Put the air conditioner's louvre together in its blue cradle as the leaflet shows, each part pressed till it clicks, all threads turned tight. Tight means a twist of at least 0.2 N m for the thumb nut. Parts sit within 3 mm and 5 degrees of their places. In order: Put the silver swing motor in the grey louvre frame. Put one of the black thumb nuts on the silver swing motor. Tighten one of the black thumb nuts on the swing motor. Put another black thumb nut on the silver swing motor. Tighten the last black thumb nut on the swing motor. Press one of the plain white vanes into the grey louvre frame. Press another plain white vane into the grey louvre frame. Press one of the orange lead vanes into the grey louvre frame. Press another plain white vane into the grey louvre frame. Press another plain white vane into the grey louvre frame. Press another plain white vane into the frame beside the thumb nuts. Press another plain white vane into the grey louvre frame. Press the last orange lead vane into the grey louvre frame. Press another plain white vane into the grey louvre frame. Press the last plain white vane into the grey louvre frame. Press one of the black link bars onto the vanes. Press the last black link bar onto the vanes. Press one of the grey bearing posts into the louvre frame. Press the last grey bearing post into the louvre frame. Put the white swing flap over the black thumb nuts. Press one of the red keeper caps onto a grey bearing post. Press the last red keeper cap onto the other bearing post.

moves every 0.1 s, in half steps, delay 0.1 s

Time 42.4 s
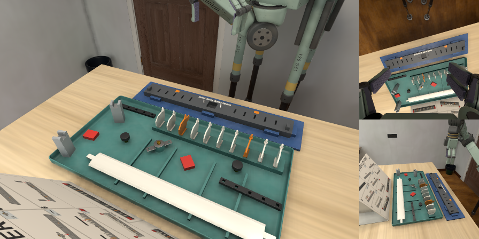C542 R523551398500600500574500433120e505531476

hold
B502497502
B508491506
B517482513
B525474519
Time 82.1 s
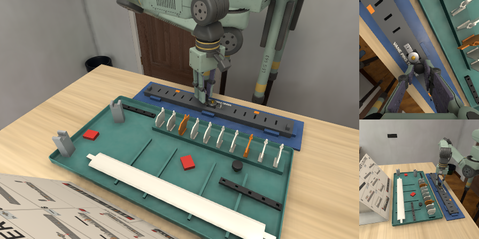C542 R518600392500600500410500457024e461547462

R500500500500618500500e501496502
R500500500500618500500e500500500
R500500500500618500500e499502498
R500500500500620500500e499502498
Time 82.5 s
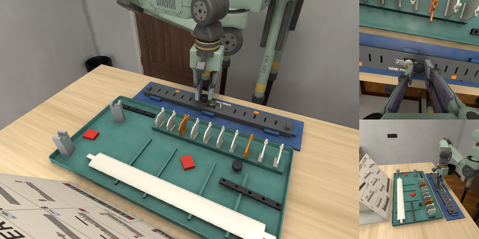C542 R518600392500600500413500550024e461547462

R500500500500490500500e500500500
hold
hold
hold
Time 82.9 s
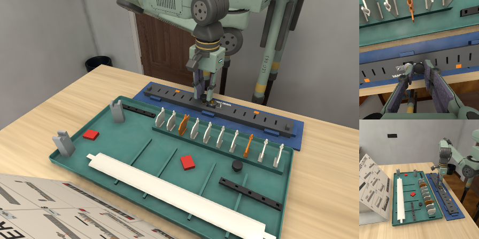C542 R518600392500600500417500556024e461547462

hold
R500500500500532500500e498506496
R500500500500562500500e500498500
R500500500500562500500
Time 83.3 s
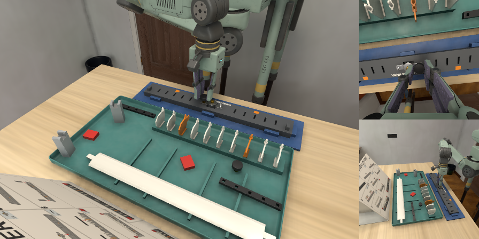C542 R518600392500600500425500566024e461547462

R500500500500546500500e502494504
R500500500500524500500
hold
hold
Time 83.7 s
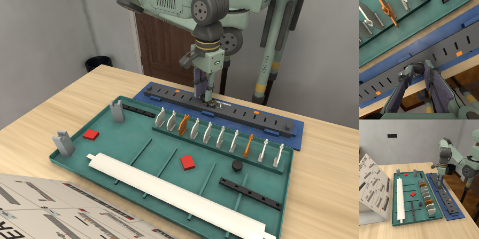C542 R518600392500600500445500584024e461547462

R500500500500502500510
R500500500500502500509
hold
hold
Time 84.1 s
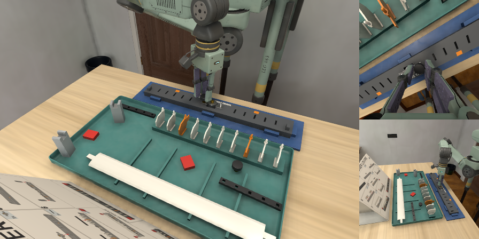C542 R518600392500600500446500584030e461547462

hold
hold
R502474492500488500500
R506450481500470500500
R510446463500442500500
